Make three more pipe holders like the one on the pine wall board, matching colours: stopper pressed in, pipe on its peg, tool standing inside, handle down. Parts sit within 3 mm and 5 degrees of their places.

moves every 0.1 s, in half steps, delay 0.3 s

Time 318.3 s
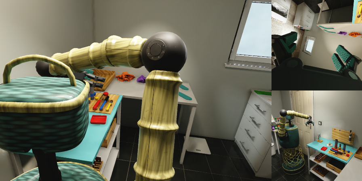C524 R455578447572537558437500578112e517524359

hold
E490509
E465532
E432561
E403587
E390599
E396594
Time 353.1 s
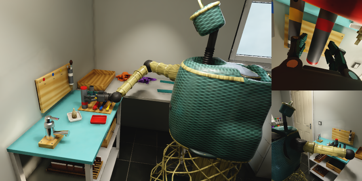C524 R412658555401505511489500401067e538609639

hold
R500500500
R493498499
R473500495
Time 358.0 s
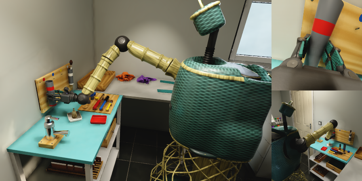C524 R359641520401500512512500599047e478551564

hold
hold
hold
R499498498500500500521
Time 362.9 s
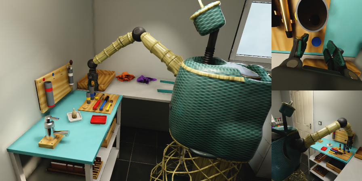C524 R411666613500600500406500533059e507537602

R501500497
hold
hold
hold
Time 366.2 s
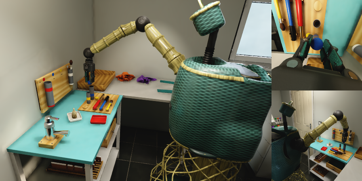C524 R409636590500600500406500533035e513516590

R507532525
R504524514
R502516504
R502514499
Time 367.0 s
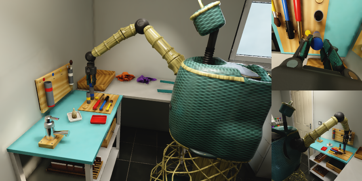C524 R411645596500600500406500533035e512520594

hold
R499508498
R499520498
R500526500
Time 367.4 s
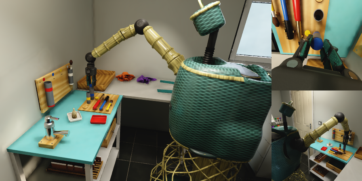C524 R411646596500600500406500533035e511521594

R500532500
R500534500
R501532502
R503514501e502508508
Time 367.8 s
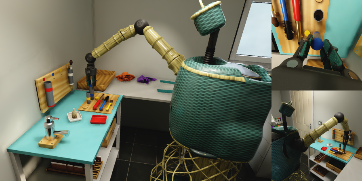C524 R411647596500600500406500533035e510522594

R503498501499506498500e505498502
R501494502499542498500e494486478
R502494499501582497500
R500492496501602497500
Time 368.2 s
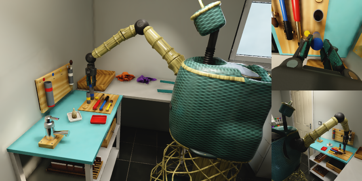C524 R411647596499600500406499534035e511522594

R500494496500606500500
R499496498500606500500
R502498499499606498500
R499498498499606498500
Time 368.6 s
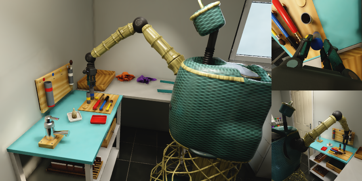C524 R411646596500600500441500581035e508518586

R499498498500606500500
R501498497500606500500
R501500497499606498500
R501502497499606498500
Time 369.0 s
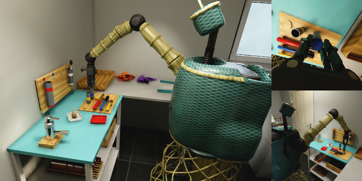C524 R411646596500600500517500599035e503514572

R499502498499606498500
R500500500500606500500
R500500500500606500500
R502504499500604500500
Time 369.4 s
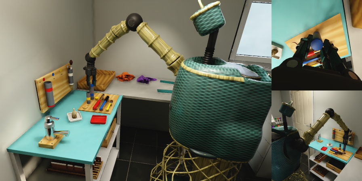C524 R411646596500600500582500557035e497513557

R499504498500594500500
R500502500500558500500
R500500500500522500500
hold
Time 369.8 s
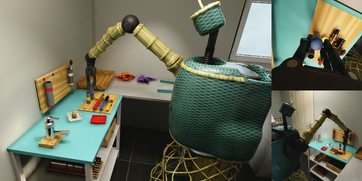C524 R411646596500600500599500484035e491516543

hold
R500500500501500502524
hold
hold
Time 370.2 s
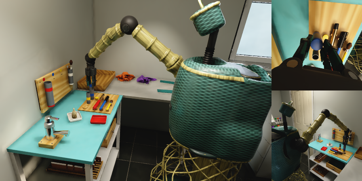C524 R411646596500600500594500466035e489517539

hold
R501500497
hold
hold
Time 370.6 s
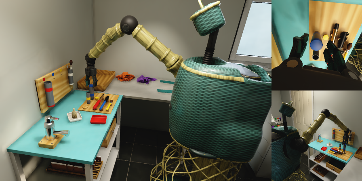C524 R411646596500600500594500466060e489517539

hold
R513484518513494523500
R524470533523490546500
R530466528520496553500
R525478517511500548500
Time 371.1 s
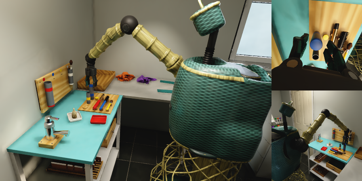C524 R411647596500600500594500466060e489517539

R517492512505504544500
R514498507494506536500
R513498500482508528500
R512498497478510523500
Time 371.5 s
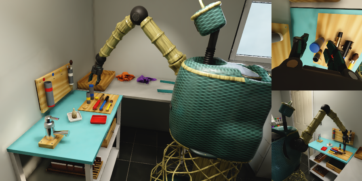C524 R416641601466593512589536472060e505501549

R509502496478510523500
R507502497478510523500
R510502498478510523500
R509502496480510524500e583572638
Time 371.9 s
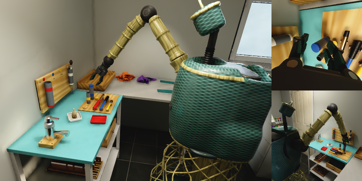C524 R419641602447584507577552463060e523499579

R508506494480510524500e580584628
R506504495479508525500e577594616
R508506494479508525500e576604608
R506506495477510526500e573616603
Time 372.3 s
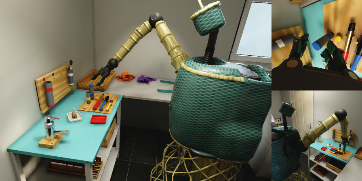C524 R421642601433574500564557449060e540511609

R506508493475512527500e571628593
R506510493476510529500e569636583
R506510493476510529500e559634567
R503512492472514526500e549630555
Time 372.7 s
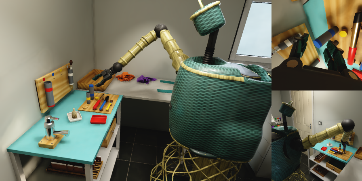C524 R422643600421561494549558435060e556531631

R499516494468518526500e533624540
R498518495466520527500e519604527
R498520495466518527500e497574512
R494522492465518525500e475542503
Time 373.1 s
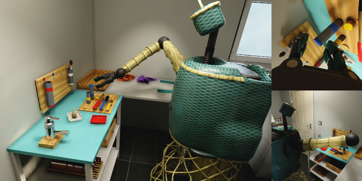C524 R422646598410542492531552421060e567558646

R489522490463520526500e448518491
R484526490461522525497e425502481
R482532489455524527500e397494468
R482530489458522528500e390492462
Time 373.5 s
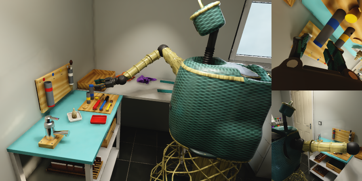C524 R421650597403524498510534407060e567574649

R490520492475514518500e428496473
hold
R502498499
hold
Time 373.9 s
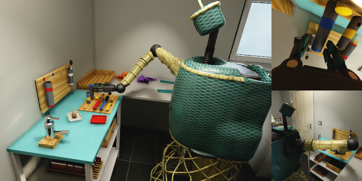C524 R418656595401505510491504401057e549573643

hold
hold
hold
hold
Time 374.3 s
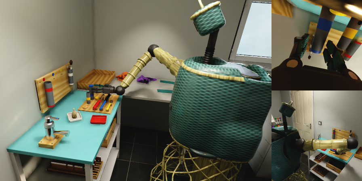C524 R418657595401503512488500401057e545573642

hold
R477500497
R458500495
R467500495
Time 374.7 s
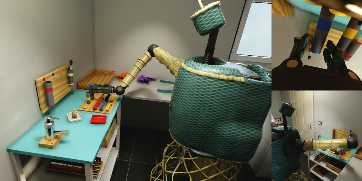C524 R417657595401503512488500401057e545573642

R489500496
hold
hold
R499500498500500500460
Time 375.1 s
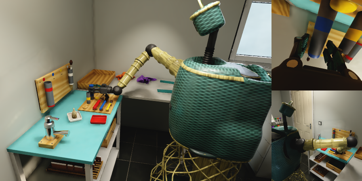C524 R411657594401503512488500401057e540572639

R499498498500500500460
R502498499500500500460
R502498499500500500461
R499496498
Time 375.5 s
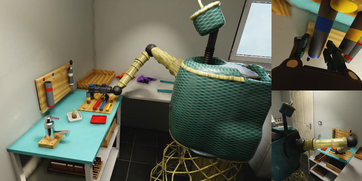C524 R411657594401503512488500401055e540572639

R499476498
R501456497504500498500
R495452489521500497500
R484458479544498495500
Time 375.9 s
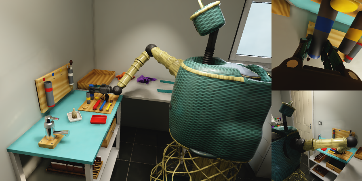C524 R411657594401503512488500401037e540572640

R471468465571498492500e436426450
R465470457590498490500e410408424
R462474451596500489500e397404404
R461478448594500488500e399412394
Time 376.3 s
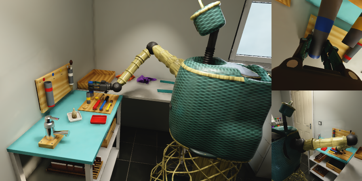C524 R410648593401503512489516402037e540566638

R455482444592500489500e420446416
R448486440590500490500e444490451
R444492435588498491500e455518470
R441498428587498489500e454528471
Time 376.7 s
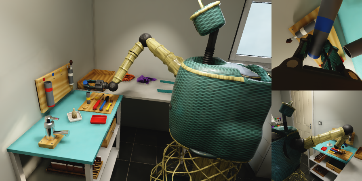C524 R402643583401503512494574433037e520547620

R439500424589498488500e444520455
R443500427589498488500e429488418
R449498436590498490500e421456380
R456500443592500489500
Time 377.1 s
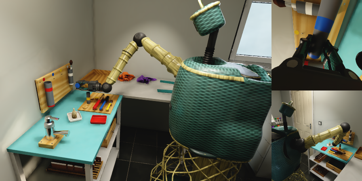C524 R390641570401502512501600493037e509548611

R462500449594500488500
R467498456595500487500
R470498463596502489500
R473498466592502489500
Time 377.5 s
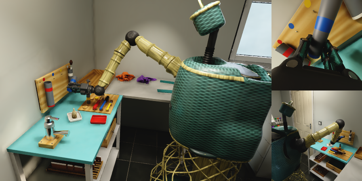C524 R379641556401501512508582557037e493542588

R477500469584502490500
R486498480558502493500
R494498492
hold
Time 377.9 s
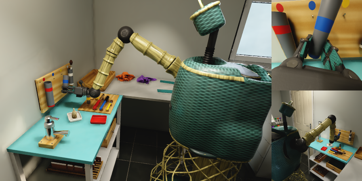C524 R372641548401501512511525596037e482534556

R502500504500500500500
hold
R485500505
R465502514
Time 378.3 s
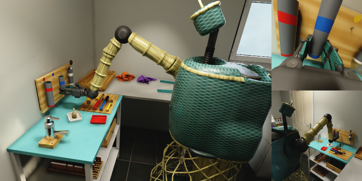C524 R370641545401500513513500599037e480533543

R462506517
R470506511
R480500505
R483500501
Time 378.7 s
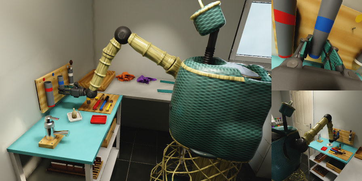C524 R366641546401500512512499599037e479534543

R485506500
R486510502
R492506502
hold
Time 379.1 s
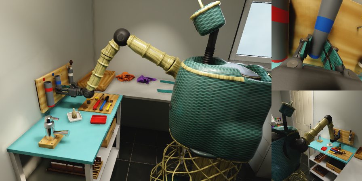C524 R361642548401500512512500599037e478537543

R502498499499500498500
hold
R500498500
R500498500500500500520
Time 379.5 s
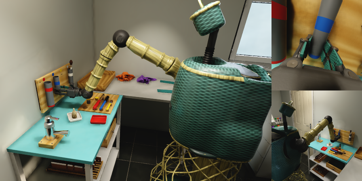C524 R359644548401500512512499599037e477539543

hold
hold
hold
hold
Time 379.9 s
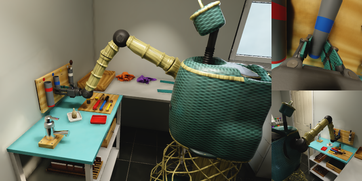C524 R359644548401501512512500599037e477539543

hold
R538500500501500497500
R575498505499500489500
R589492536496500467500
R584488567492498444500
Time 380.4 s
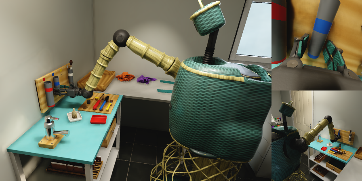C524 R359644549401501512512500599057e477539544

R578490583492498433500
R574494585491500432497
R569496583491500432500
R567498584491500432500
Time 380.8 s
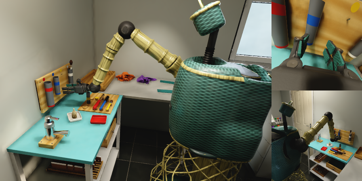C524 R375643556404523512512499599057e487522549

R567504584493500431500
R566514582492500429500
R564522578492500429497
R571544564492500429500
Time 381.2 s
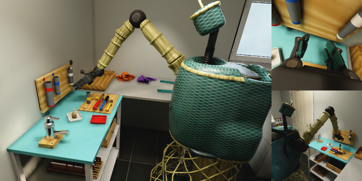C524 R390642574426566509512500599054e504507561

R581568547492500429500
R574578523493500442500
R560572506495500456500
R537546499497500475500
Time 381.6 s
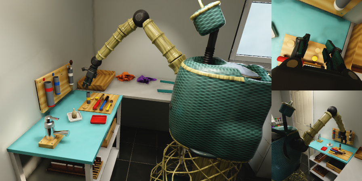C524 R405647590467594504511500599051e507508571

R514516498499500489500
hold
hold
R518528496500492500496
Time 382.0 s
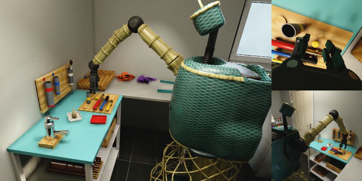C524 R417661593499600500512500599051e500517572

R536558497500486500500
R532566498500488500500
R513554500
R505532498
